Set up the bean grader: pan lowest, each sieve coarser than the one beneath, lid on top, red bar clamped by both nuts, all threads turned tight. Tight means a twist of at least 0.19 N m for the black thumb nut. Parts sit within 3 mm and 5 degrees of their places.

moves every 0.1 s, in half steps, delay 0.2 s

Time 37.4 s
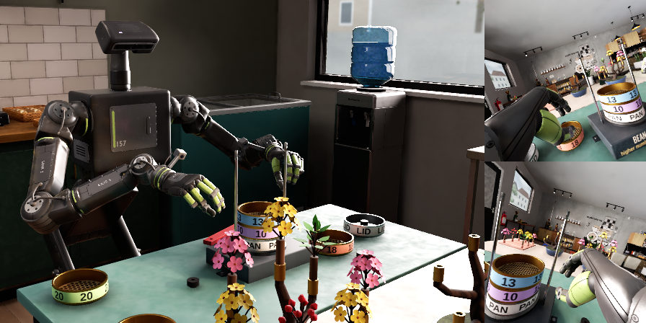C513 R483610590567573484545443431026t515526624i523567625m506568625r490540566l479539559e368618610 L531607652505569428451565558026t515474625i524433625m506432626r490460566l479461560e505614772

R475528406493534499500
R471526414493538499500e517518517
R464522418493538499500
R462520416492538497500
R464522415492538497500
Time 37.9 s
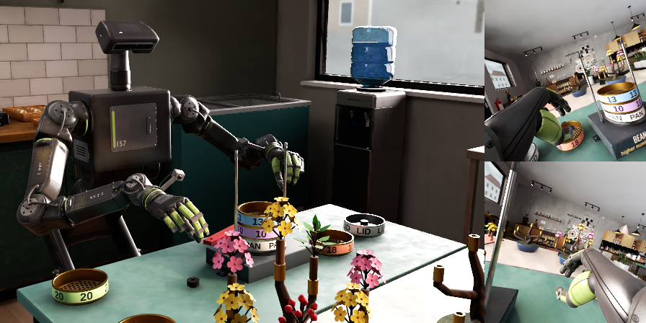C513 R476617563561570464526439425026t515526624i523567625m506568625r490540566l479539559e368621612 L531607652505569428451564558026t515474625i524433625m506432626r490460566l479461560e505614772

R468526413493536499500
R471526408494536497500e542496503
R474526405494534497500e547486496
R474524405493530499500e550478490
R471522411496520499500
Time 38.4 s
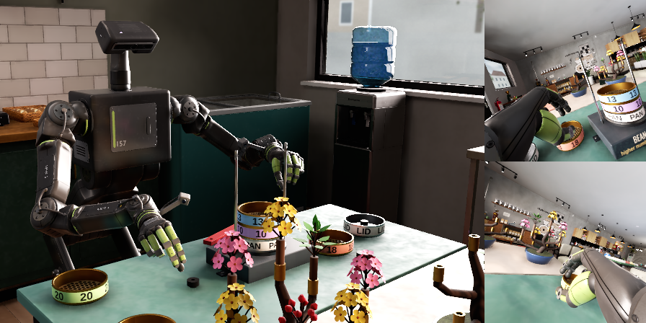C513 R468623541548567443502435424026t515526624i523567625m506568625r490540566l479539559e376623615 L531607652505569428451565558026t515474625i524433625m506432626r490460566l479461560e505614772

R471518422
R475512443499502499500
R482506465
R490502482
R494500489
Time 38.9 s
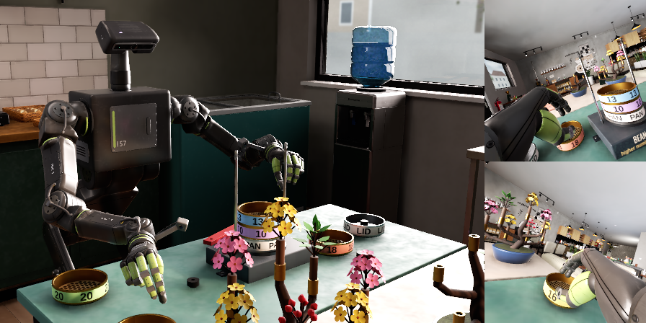C513 R460630515538564433487432428026t515526624i523567625m506568625r490540566l479539559e384617612 L531607652505569428451565558026t515474625i524433625m506432626r490460566l479461560e505614772

hold
hold
hold
hold
R499514501500502500500
R497532500
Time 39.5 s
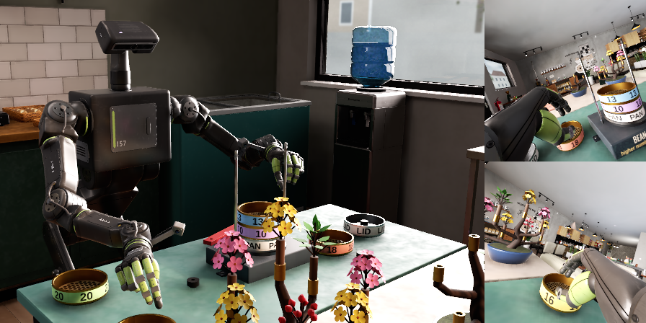C513 R459631512538564433487432428026t515526624i523567625m506568625r490540566l479539559e384616611 L531607652505569428451565558026t515474625i524433625m506432626r490460566l479461560e505614772

R499538501
R499536501499500501500t500504500i500496500m500495500
R497530500
R497522500t500504500i500496500m500495500
R499512501t500504500i500496500m500494500
